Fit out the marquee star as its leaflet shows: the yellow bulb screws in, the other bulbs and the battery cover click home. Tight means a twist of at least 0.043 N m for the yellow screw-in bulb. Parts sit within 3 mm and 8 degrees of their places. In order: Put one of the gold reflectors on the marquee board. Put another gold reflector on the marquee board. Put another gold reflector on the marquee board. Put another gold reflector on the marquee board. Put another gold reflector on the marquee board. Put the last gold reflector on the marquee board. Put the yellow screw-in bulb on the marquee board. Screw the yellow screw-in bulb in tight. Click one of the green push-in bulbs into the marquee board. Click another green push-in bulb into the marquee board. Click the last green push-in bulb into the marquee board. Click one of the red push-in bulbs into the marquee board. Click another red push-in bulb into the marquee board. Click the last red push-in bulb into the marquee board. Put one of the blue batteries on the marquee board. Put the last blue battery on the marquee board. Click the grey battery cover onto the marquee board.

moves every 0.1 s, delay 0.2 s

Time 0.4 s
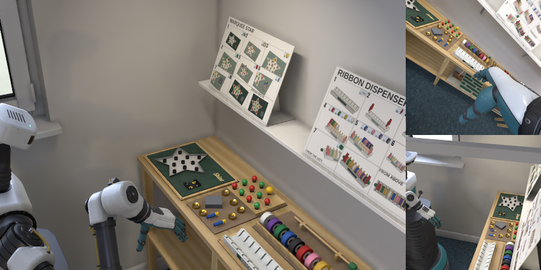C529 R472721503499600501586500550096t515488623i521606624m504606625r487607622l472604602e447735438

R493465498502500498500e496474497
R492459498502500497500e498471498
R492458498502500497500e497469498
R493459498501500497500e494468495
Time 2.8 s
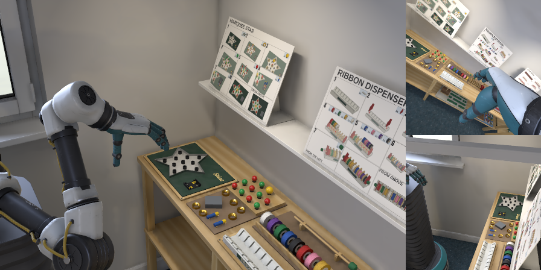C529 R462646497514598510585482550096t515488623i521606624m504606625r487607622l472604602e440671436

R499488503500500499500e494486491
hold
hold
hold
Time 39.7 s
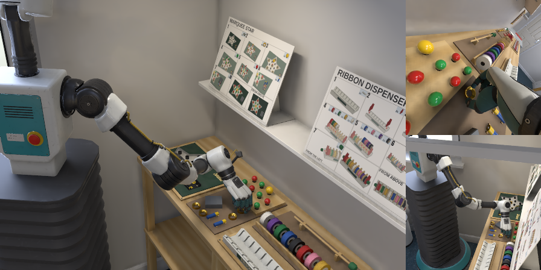C529 R539782616500600500575499433016t515526624i516568625m507543569r490540561l480539555e475708569

Rm500500497r500501498l500501498
R499496500
R499491500
R498484503m500501498r499501499l500501499
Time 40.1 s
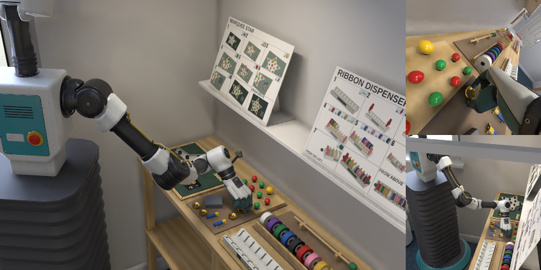C529 R539782616500600500575499433015t515526624i516568625m507544566r491540558l479539552e475708569

R496475508500498500500
R490475521500492500500
R481484538500485500500r500502499l500501500
R474493555500478500500
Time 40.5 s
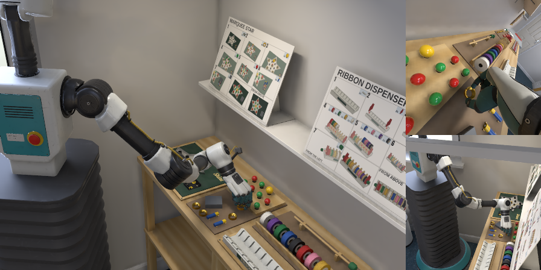C529 R539776617501600500575499434016t515525624i516568625m507544563r490541557l479541551e478705567

R470498565500474500500
R469499568500473500500
R468499569500472500500
R468499568500472500500
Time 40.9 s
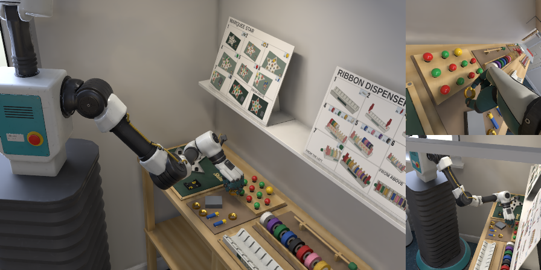C529 R530772636500600500590500456016t515525624i516568625m507545563r490543556l478542551e471712574

R468499568500472500500
R468499568500472499500
R468499568501472499500
R469499566501473500500
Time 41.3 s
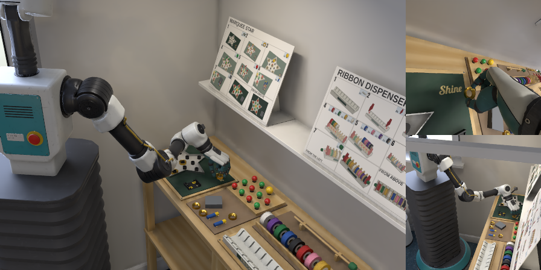C529 R518773663500600499600500493016t515525624i516568625m507545563r490543556l478542551e458718591

R470499565501473500500
R472499559500475500500
R476499550500479500500
R482501537501484500500
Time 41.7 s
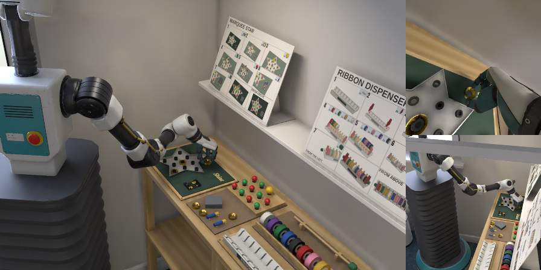C529 R506773690500600500595500531016t515525624i516568625m507545563r490543556l478542551e448715609

R489504522501489500500
R494505510501494500500
R497502503501497500500
hold
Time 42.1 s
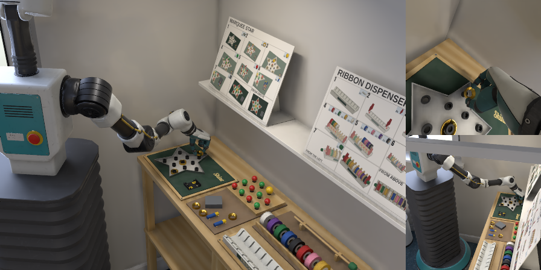C529 R498774707501600499585500553016t515525624i516568625m507545563r490543556l478542551e443709622

hold
hold
hold
hold
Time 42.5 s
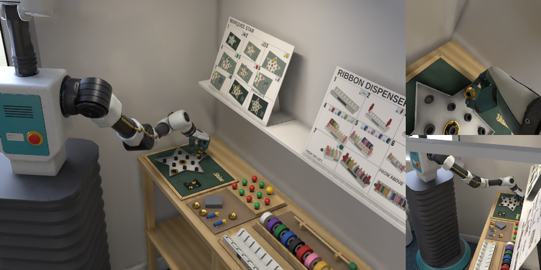C529 R498775708501600500584499555016t515525624i516568625m507545563r490543556l478542551e443709623

hold
R500498498
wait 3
R499499498
R500501497500501500500
R500504497
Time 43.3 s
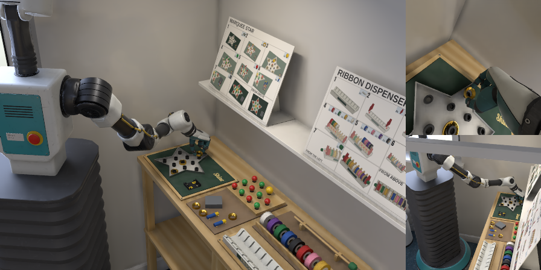C529 R498775708501600500584499555016t515525624i516568625m507545563r490543556l478542551e443709622

R500506498
R499506499
R499506499
R498506498
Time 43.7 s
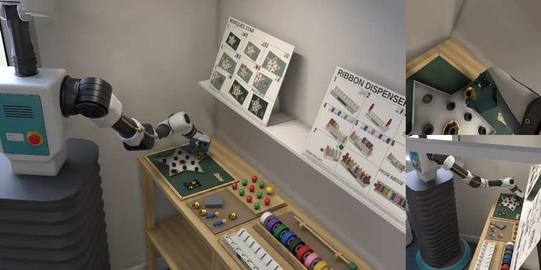C529 R498777707501600500584500554016t515525624i516568625m507545563r490543556l478542551e443708623

R498506499t501507498i500495499
Rt500502500i500498500
Rt500499500i500501500
Rt500497500i500503500
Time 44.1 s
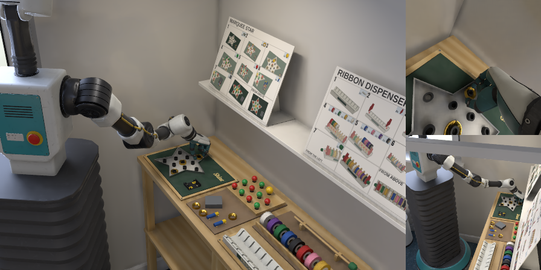C529 R498780707500600500584500554016t516525624i516568625m507545563r490543556l478542551e443707624

R499498498t500497500
hold
Ri501500500
Ri500499500
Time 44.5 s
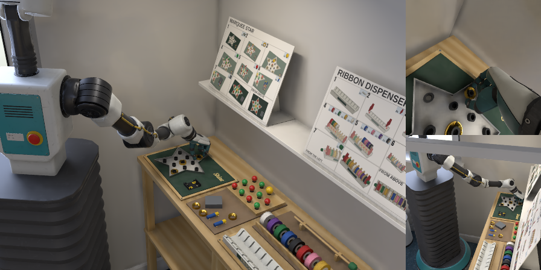C529 R498780707500600500584500554020t515523624i515571625m507545563r490543556l478542551e443707625

Ri500499500
hold
Rt500499500
hold
R499496499
R499492499
R499487499t500499500i500501500m500499503r500499502l500499502
R499483499m500499507r500497504l500499503
R500480495t500497500i500504500m500498507r500498506l501497504
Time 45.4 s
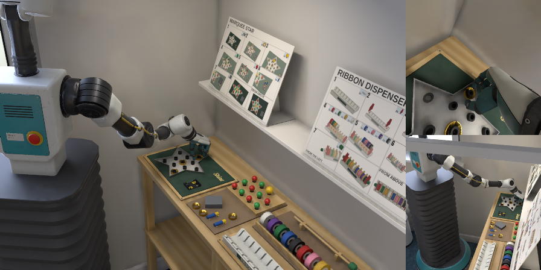C529 R498779707501600500584500554021t515521624i515570625m507545563r490543556l478542551e443708624

R503478488500501500500t500498500m500500506r500499504l501499505
R507481475500506500500m499500505
R512488460500513500500r500500502l500500503
R515495446500519500500r500500502
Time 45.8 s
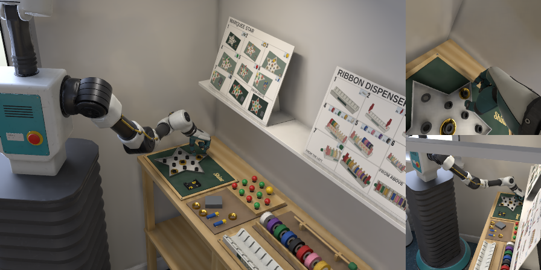C529 R499772705501600500584499554024t515519624i515574625m507543570r490540562l479539555e444711619

R519497438500522500500r500500502l500500502
R520498434500524501500r500500502
R521498432500525500500r500500502
R521499432500526500500m500501501
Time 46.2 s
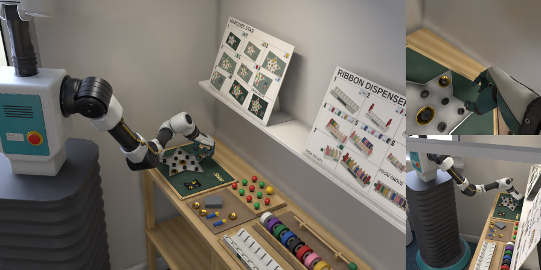C529 R505770686501600500594499534025t515519624i515575625m506543574r490540564l478539558e450718603

R520498433500525500500
R521498432499525500500
R521498432499525500500
R521499432500526500500
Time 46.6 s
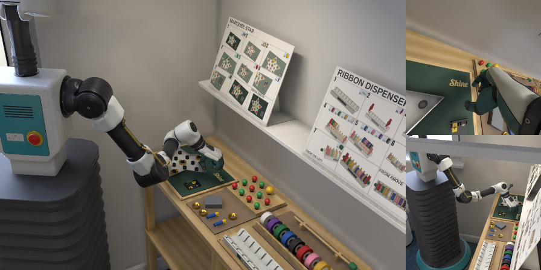C529 R512770663501600501600499504025t515519624i515575625m506543574r490540566l478540559e459719583

R521499433500526501500
R521498434500525501500
R521498437499524500500
R518500444499521500500
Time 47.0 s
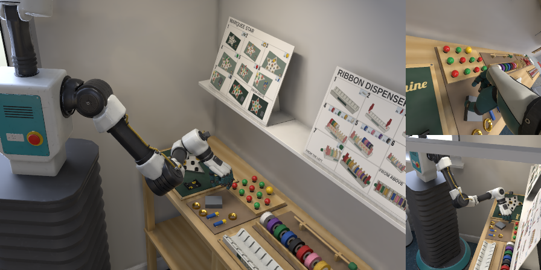C529 R521770633500600501594500467025t515519624i515575625m506544574r490540566l478540559e472710564

R515503454499518500500
R510507468500515500500
R505511484500510500500
R501510495500506500500
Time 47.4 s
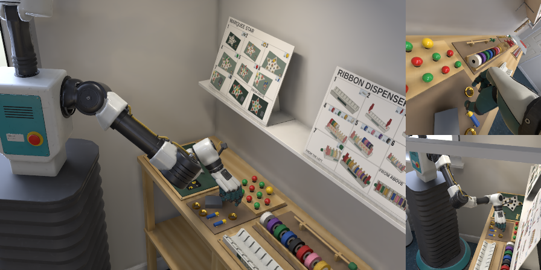C529 R529771611501600500581500441025t515519624i515575625m506544574r490540566l478540559e485693553

hold
hold
R500498500499500500500
hold
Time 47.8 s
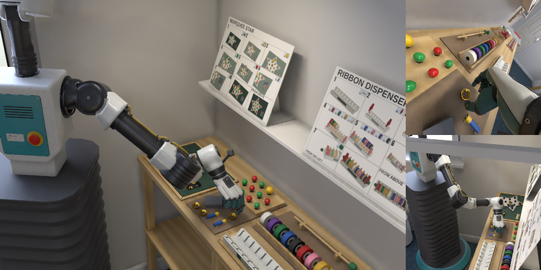C529 R530775606500600501574500433025t515519624i515575625m506544574r490540566l478540559e484695552

R499499501
hold
hold
hold
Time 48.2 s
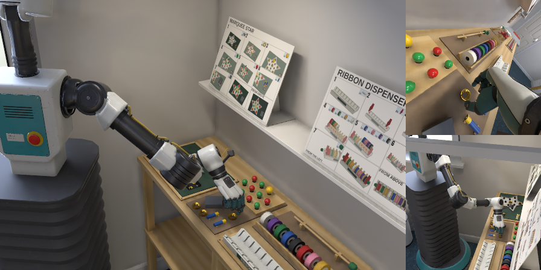C529 R530775606500600500574500433025t515519624i515575625m506544574r490540566l478540559e483695553

hold
R499498501
R499498502
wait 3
R499501499
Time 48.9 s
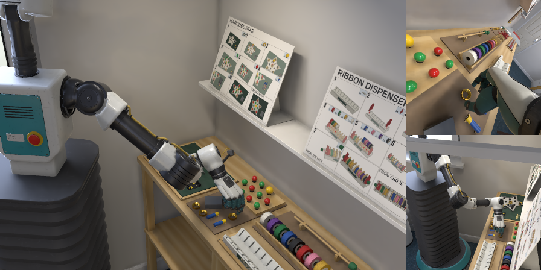C529 R530775607500600500574500433025t515519624i515575625m506544574r490540566l478540559e483696553

R500504499
R500507499
R500509500
R499509500
R499509501
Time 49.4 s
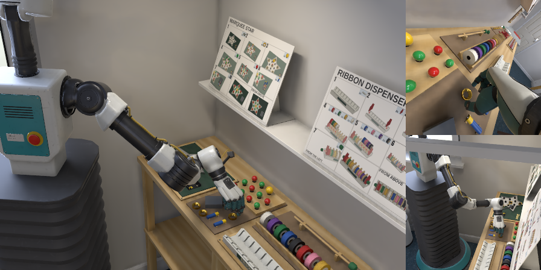C529 R531777606500600500574500433025t515519624i515575625m506544574r490540566l478540559e482698553

R499507501
R499506501
hold
R499500500
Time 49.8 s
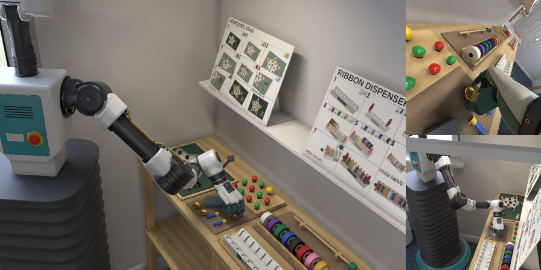C529 R531781606500600500574500433025t515519624i515575625m506544574r490540566l478540559e478702555

hold
Rt500506500i500495500
Rt500502500i500499500
Rt500507499i500495500m500500498r500500499l501500499
Rt501510498i501493499m500500497r500500497l501500497
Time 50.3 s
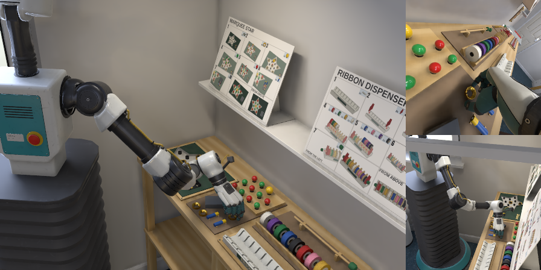C529 R530782606500600500574500433025t515519624i516574625m506544574r490540566l478540559e478703555

Ri500493499m500500497
Rt500508499i500494499m500500497r500500497
Rt500506499i500493499m500500497r500500497l500500498
Rt500506499m500500497l500500498
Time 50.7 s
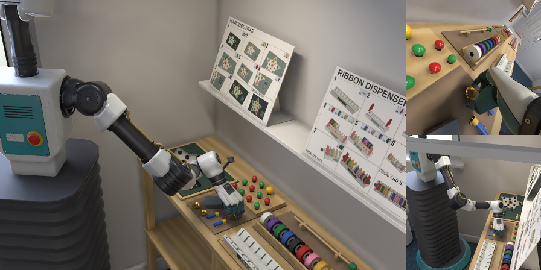C529 R531782606500600500574500433017t515525624i516570625m506544572r490540563l479540557e478703555

Rt500507499i501492499m500500497r500500497l500500498
Rm500500497r500500497l500501498
hold
Rm500500497r500501498l500501498
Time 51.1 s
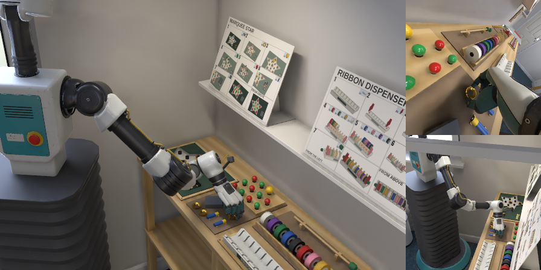C529 R531782606500600500574500433016t515526624i515569625m506544568r490540560l479540555e478703555

R499496501
R499492501
R499482501m500501498r499501499l500501499
R498472503500499500500
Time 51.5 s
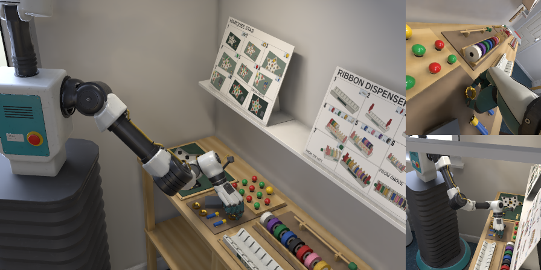C529 R530781606500600500574500433016t515526624i516569625m506544565r490541558l478541552e478703555

R489470514500497500500
R475478531500494500500t500508498r500501499l500500499
R464488546500492500500
R458495554500490500500
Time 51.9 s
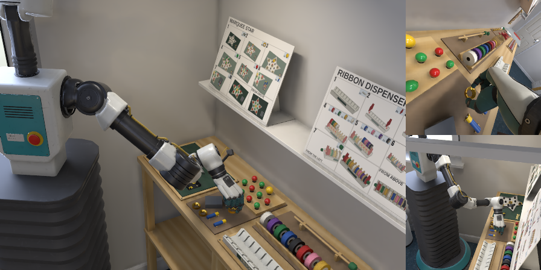C529 R529773608501600500575500434017t515526624i516569625m506545563r490542557l478542552e483695553

R456498557500490500500
R456499557500489500500
R456499557500489500500
R457499556500490500500
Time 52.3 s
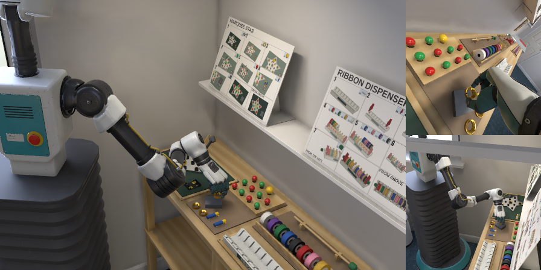C529 R514770627500600500583500444016t515526624i516569626m506545563r490542556l478542551e469712564

R457499556500490500500
R457499555500489500500
R457499555500489500500
R457499555500490499500
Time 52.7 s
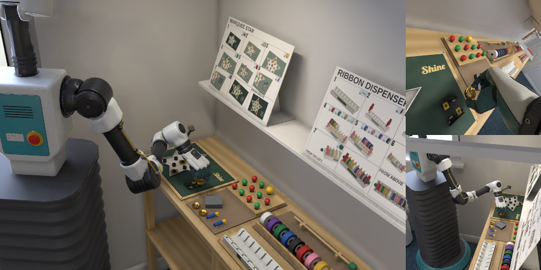C529 R498770650500600500590500457016t515526624i516569626m506545563r490542556l478542551e449723583

R457499556500490499500
R457499555501489500500
R458499554501489500500
R459499551501490500500
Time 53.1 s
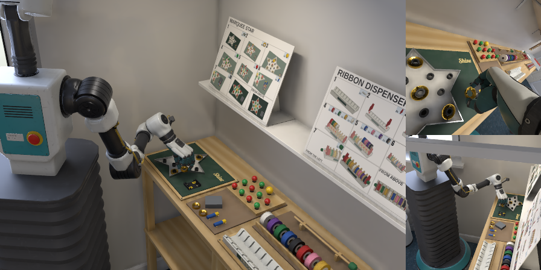C529 R481770672500600499595499470016t515526624i516569626m506545563r490542556l478542551e432723602

R463500545501492500500
R469502538501493500500
R479506526501494500500
R489510513501496500500
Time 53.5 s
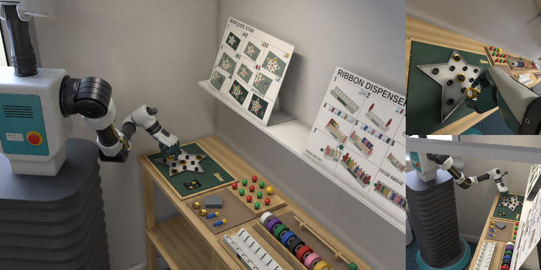C529 R465770692500600500599500483016t515526624i516569626m506545563r490542556l478542551e421716618

R496510503500498500500
R499505499500499500500t501507499i500492498r500501500
hold
R499498499
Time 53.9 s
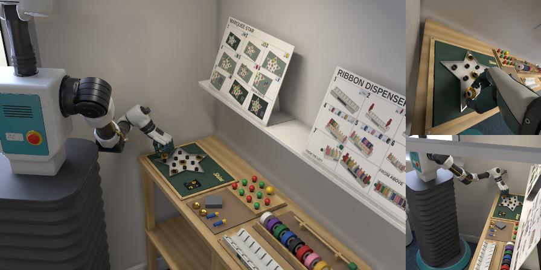C529 R459774700500600499599499489016t515526624i516569626m506545563r490542556l478542551e418712624

hold
hold
hold
hold
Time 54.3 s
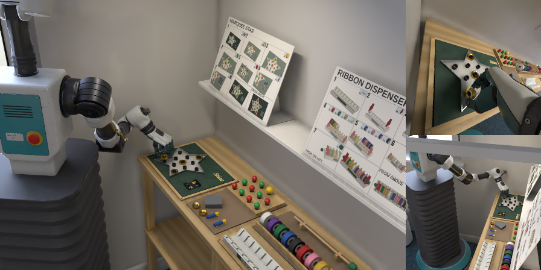C529 R459775700500600500599500490017t515525624i515569625m506545563r490543556l478542551e418712624

R499498498
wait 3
R500502498
R500505498
R500508498
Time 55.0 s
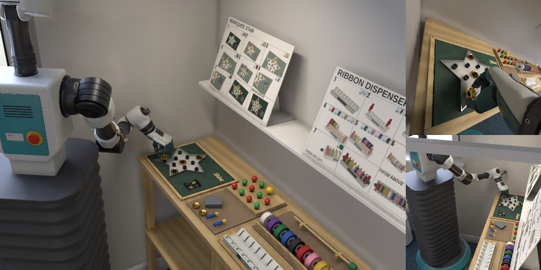C529 R459775699500600500599500490017t515525624i515569625m506545563r490543556l478542551e418712624

R499508499
R499507499
R499505499t500506499i501494499
R500503499t500502500i500498500
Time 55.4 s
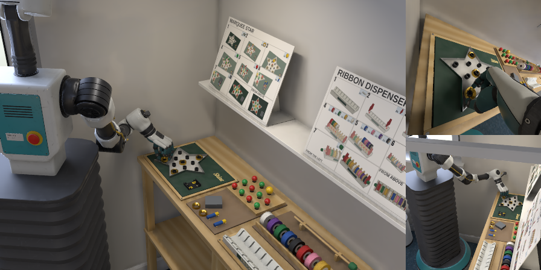C529 R460778699500600500599500490017t515525624i515569625m506545563r490543556l478542551e418712624

Rt500499500i500501500
Rt500497500i500503500
Ri500503500
Rt500497500
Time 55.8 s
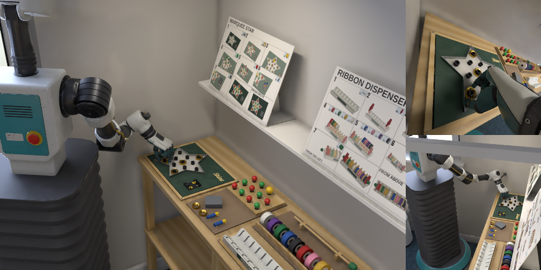C529 R460780699500600500599500489018t515524624i514570625m506545563r490543556l478542551e418711625

hold
Rt500497500
Rt500497500
Rt500496501
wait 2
R498498499t500496500
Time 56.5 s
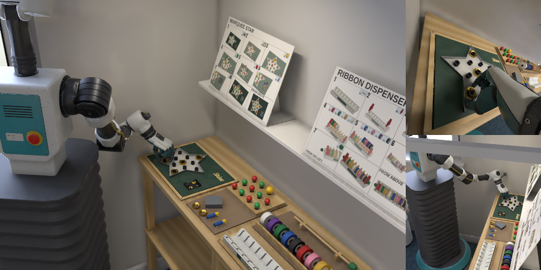C529 R460780699500600500599500489021t515522624i514572625m506545563r490543556l478542551e418711625

hold
R498496500
R499492499
R499486499
R499480499
R499467499t499501500m500499502r500499502l500499501
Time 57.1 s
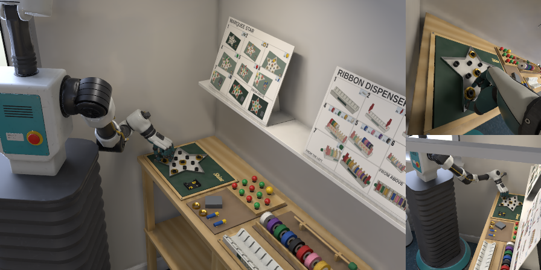C529 R460779699500600500599500490024t516520624i514572625m506545563r490543556l478542551e418712624

R500458499m500499506r500498503l500499504
R500467499t500502500r500497505l500499503
R499484499m500500506r500499506l501499505
R499496499500500500500m500500506r500500504
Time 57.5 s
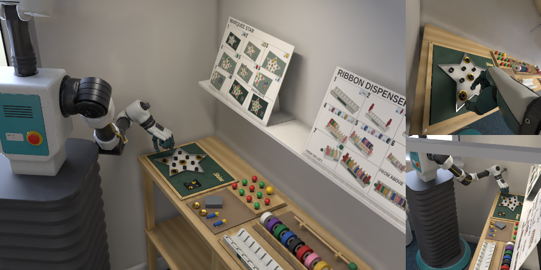C529 R460766699500600500599500490023t515520624i514573625m506544566r490542558l478541553e418713622

Rm500500505r500501504l500500503
Rm500500502r500500502l500500502
R499499499m500500502r500500502 B502499495
Rr500499501 B509495481
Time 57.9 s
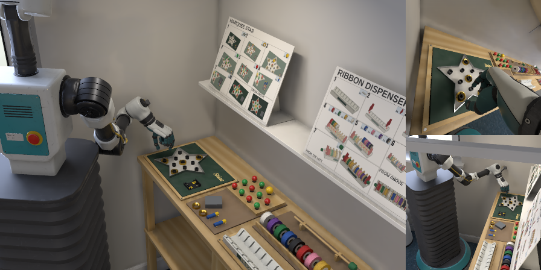C529 R460764699500600500599500490023t515521624i515573625m506543573r490541564l478540557e418714622

Rr500499501l501500501 B517490464
B521487455
B519488458
Rl500499501 B513492473
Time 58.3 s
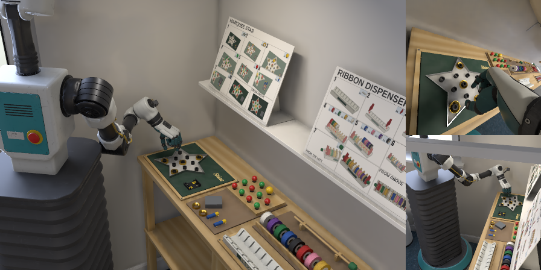C529 R471764696501600501598500483023t515521624i515573625m506543574r490540566l479540559e423714623

hold
hold
hold
R498498499
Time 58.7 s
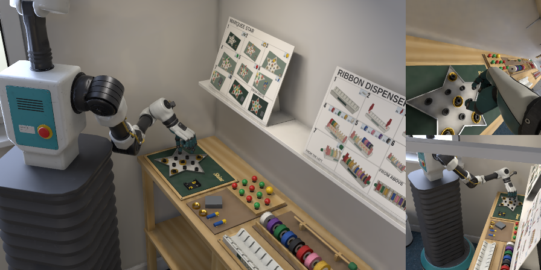C529 R483765695500600500597500476023t515521624i515573625m506543574r490540566l479539560e431714624

hold
hold
hold
hold
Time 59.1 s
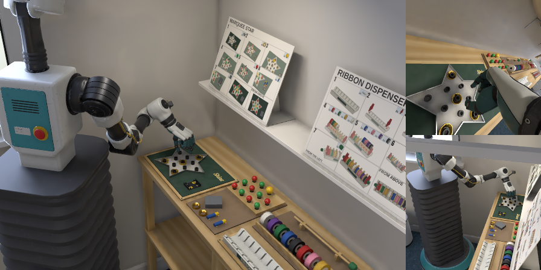C529 R482764694500600500597500476023t515521624i515573625m506543574r490540566l478539560e430714624

hold
hold
hold
R501499490500498500500t500498500i500502500
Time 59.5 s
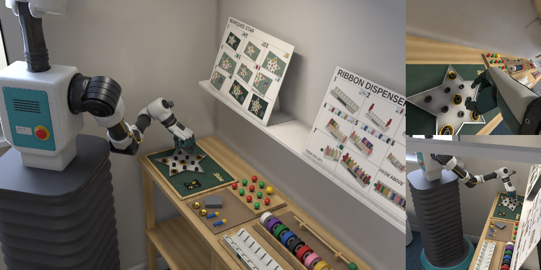C529 R482764694500600500597500476023t515521624i515573625m506543574r490540566l478539560e430714624

R503500481500494500500
R504501475500487500500
R504501476500480500500
R504501472500472500500
